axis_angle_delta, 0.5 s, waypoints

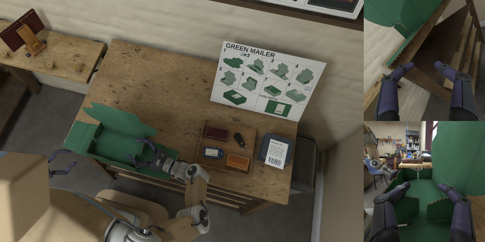R 365 -73 931, 17 99 -1, 99 -17 0, 59, tips 0 -38 146, 0 38 147. L 269 225 811, 72 -68 -16, -60 -48 -63, 42, tips 0 30 146, 0 -29 147. Base. Camera 69 -373 2073, 38 12 -92, 29 -96 0

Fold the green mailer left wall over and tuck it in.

right position: -0.4 -0.1 -0.9; rotation: 0.63 0.77 0.01 1.1; gripper: 6.5; thumb: 0.0 -0.1 -0.1; index: 0.0 0.5 0.0
left position: 2.1 -0.6 5.8; rotation: 0.79 -0.60 -0.13 6.8; gripper: 4.3; thumb: 0.0 0.0 0.0; index: 0.0 0.0 0.0
base: 0.0 0.0 0.0
